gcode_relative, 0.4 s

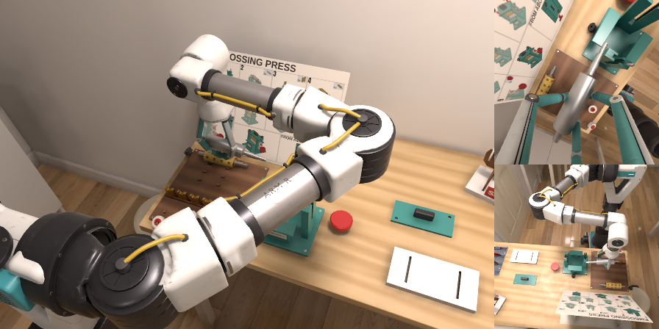R 499 -91 161, 0 1 -100, -100 4 0, 1, tips 0 -9 197, 5 3 196, -5 2 196. Base. Camera -126 -468 936, 59 30 -75, 35 -93 -9

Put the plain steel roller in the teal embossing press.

G91 G1 X-24.3 Y-76.2 Z19.6 A0.0 B0.0 C0.0 S9.8
M100 (thumb) 0.0 -6.3 2.0
M100 (index) 8.2 4.5 2.5
M100 (middle) -7.4 4.1 2.6
